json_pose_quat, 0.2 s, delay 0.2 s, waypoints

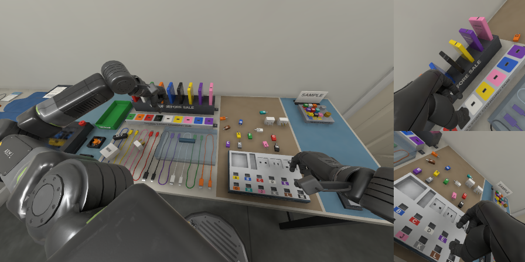R 388 -79 88, 0 0 -100, 87 50 0, 16, tips 15 25 124, 15 69 125, 6 43 74, -10 40 66, -21 39 60. L 358 463 123, 0 0 -100, -98 -20 0, 10, tips 15 -29 124, 15 -65 125, 7 -43 74, -10 -40 66, -21 -39 60. Base. Head 37 46. Camera 110 51 501, 47 42 -77, 60 -80 -7
{"right": {"position": [0.388, -0.079, 0.088], "rotation": [0.001, 0.499, 0.866, 0.000], "gripper": 0.016, "thumb": [0.015, 0.025, 0.124], "index": [0.015, 0.069, 0.125], "middle": [0.006, 0.043, 0.074], "ring": [-0.010, 0.040, 0.066], "little": [-0.021, 0.039, 0.060]}, "left": {"position": [0.358, 0.463, 0.123], "rotation": [0.001, -0.774, 0.633, -0.002], "gripper": 0.010, "thumb": [0.015, -0.029, 0.124], "index": [0.015, -0.065, 0.125], "middle": [0.007, -0.043, 0.074], "ring": [-0.010, -0.040, 0.066], "little": [-0.021, -0.039, 0.060]}, "base": [0.000, 0.000, 0.000], "head": [0.650, 0.799]}

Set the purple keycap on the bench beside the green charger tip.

{"right": {"position": [0.389, -0.079, 0.088], "rotation": [0.001, 0.496, 0.869, 0.000], "gripper": 0.017, "index": [0.015, 0.069, 0.126], "ring": [-0.010, 0.041, 0.065], "little": [-0.022, 0.039, 0.059]}, "left": {"position": [0.358, 0.463, 0.124], "rotation": [-0.002, -0.770, 0.638, 0.000], "index": [0.015, -0.065, 0.126], "middle": [0.007, -0.044, 0.073], "little": [-0.022, -0.039, 0.060]}, "base": [-0.053, 0.094, 0.008]}
